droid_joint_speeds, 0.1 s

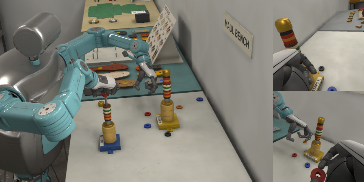R joints 116 33 -79 134 76 -62 93, 375 43 227, -22 45 -87, 89 46 1, 14, tips 18 26 107, 17 66 108, 7 45 64. L joints 113 80 -99 113 118 -50 6, 476 258 138, -23 -45 -86, -89 46 -1, 32, tips 16 -14 108, 16 -79 109, 6 -44 74. Torso joints 193. Base. Camera 844 -1277 902, -23 87 -43, 97 23 -5

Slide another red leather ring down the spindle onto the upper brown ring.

[-0.15, 0.00, -0.02, 0.06, -0.18, -0.03, 0.04, 1.00, 0.000, 0.000, 0.000, 0.000, 0.000, 0.000, 0.000, 0.000, 0.000, -0.11, 0.11, -0.05, -0.49, 0.10, 0.05, -0.35, 0.67, 0.000, 0.000, 0.000, 0.000, 0.000, 0.000, 0.000, 0.000, 0.000, -0.009, 0.000, 0.000, 0.00]
